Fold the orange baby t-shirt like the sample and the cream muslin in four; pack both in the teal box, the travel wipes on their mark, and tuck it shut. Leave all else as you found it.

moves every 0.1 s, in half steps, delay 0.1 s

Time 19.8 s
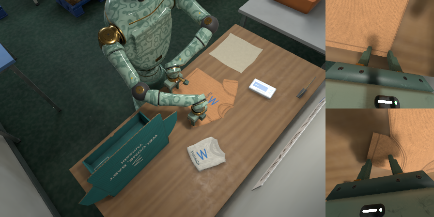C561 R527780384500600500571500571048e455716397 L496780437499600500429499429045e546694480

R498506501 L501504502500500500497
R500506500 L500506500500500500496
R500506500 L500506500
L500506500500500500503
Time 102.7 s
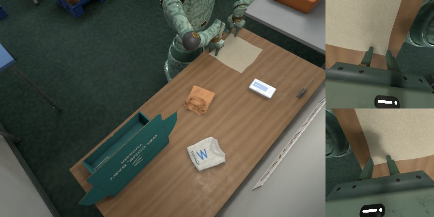C561 R565780510500600500571500430038e521699458 L604780551500600500429500570037e652716605

R500506500 L500506500
R500506500 L500506500
R500504500 L500504500
R500504500 L500504500
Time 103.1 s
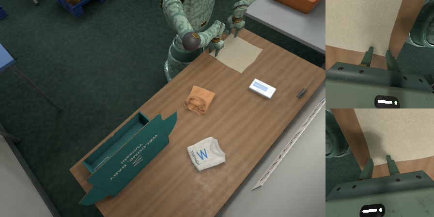C561 R565782510500600500571500430038e521700458 L605782551500600500429500570037e652717605

R498506501500500500497 L498504501
L498504501
R499504498
R499504498498502501495 L500506500500500500493
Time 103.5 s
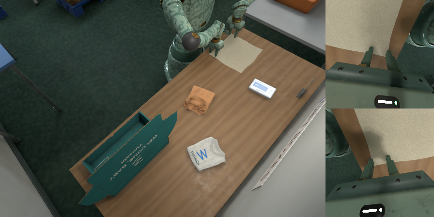C561 R564782511500600500572500430035e521700458 L604782551500600500429500570037e652717605

L500504500
hold
hold
R500506500500500500494 L500504500500500500495
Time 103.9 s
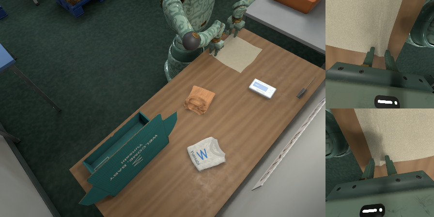C561 R564782511500600500571500430030e521699459 L604782551500600500429500571030e652717605

hold
hold
R500504500
R500504500499500498495 L500504500500498500494
hold
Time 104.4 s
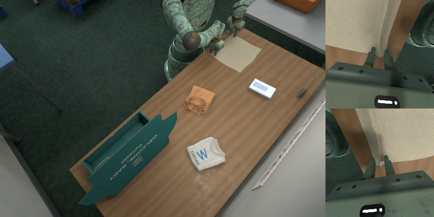C561 R564782511500600500571500430020e521700459 L604782551500600500429500570020e652717605

L500502500500500500500
hold
R499504498500500500494 L500504500500500500495
hold
hold
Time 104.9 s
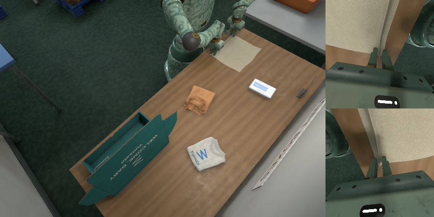C561 R564782511500600500571500430014e521700458 L604782551500600500429500570015e652717604

hold
R500506500498500501496 L501504502500500500495
hold
R499504498500500500500
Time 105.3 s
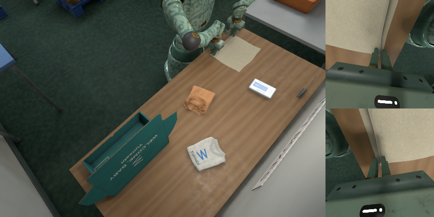C561 R564782511500600500571500430010e521700459 L604782551500600500429500570009e652717605

hold
R500504500500500500496 L500504500500500500497
hold
R500506500500500500504 L499504502500500500503
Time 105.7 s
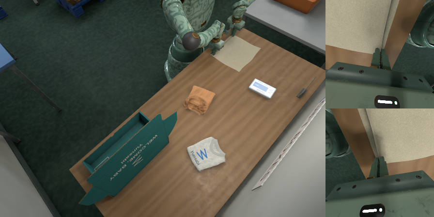C561 R564782511500600500571500430004e521700458 L604782551500600500429500570004e652717605

hold
R500504500500500500495 L500504500500500500495
hold
hold
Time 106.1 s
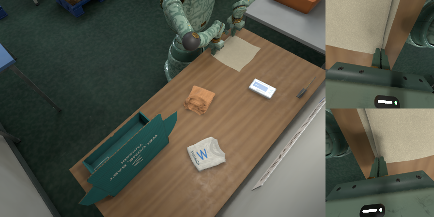C561 R565782510500600500571500430002e521700458 L604782551500600500429501570002e652717605

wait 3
R500498500 L501498502
R500488500 L500488500
R501476498 L502474499
R503466497 L503464497501500502500
R507460494 L507460494502500501500
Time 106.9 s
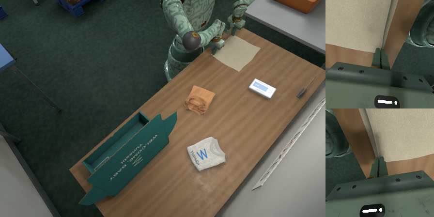C561 R565780510500600500571500430002e521698458 L605780551500600500429500570002e652715604

R510458491501500502500 L510458491502500501500
R513458486503500505500 L515456486505500503500
R516458483506500507500 L518458483506500507500
R522462480508500506500 L522464480508500508500
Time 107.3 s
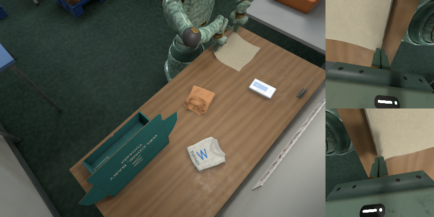C561 R567770508498600501571502430002e521691457 L607770549498600502429498570002e654709603

R524468475508500508500 L525470477508500508500
R528476472509500510500 L528476474508500508500
R530482472509500510500 L530480472508500508500
R529486470509500510500 L531486469511500510500
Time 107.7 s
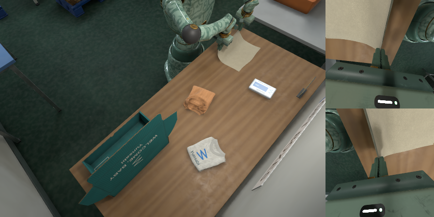C561 R572763503492599507571511430002e521686457 L612763544492599508429489570002e655703600

R531488467511500510500 L533488469511500510500
R531494469511500512500 L531494469511500510500
R529500470511500512500 L531498469511500512500
R529506470511500512500 L532506471511500512500
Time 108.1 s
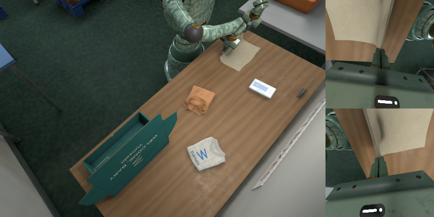C561 R579761496484598516570522432002e524686459 L619761537484597516430478568002e654701595

R529512470511500512500 L532512471511500512500
R529516470512500513500 L530516472511500512500
R527518470512500513500 L530518472513500511500
R524524473512500513500 L526524474514500513500
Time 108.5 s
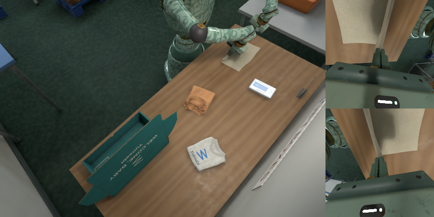C561 R586763490475594525567535434002e531690462 L626763531475594524433465566002e651702588

R521526478512500513500 L523526477514500513500
R516528483510500514500 L519528485511500512500
R513528486509500512500 L513528488511500510500
R510522489506500509500 L510524491508500506500
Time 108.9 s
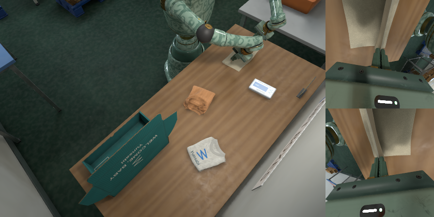C561 R591768485466588533563548438002e540697468 L631769526465588533438452562002e646705578

R504516493503500505500 L507516494505500503500
R501508496 L504508499502500501500
R500502500500500500500 L501502502
hold
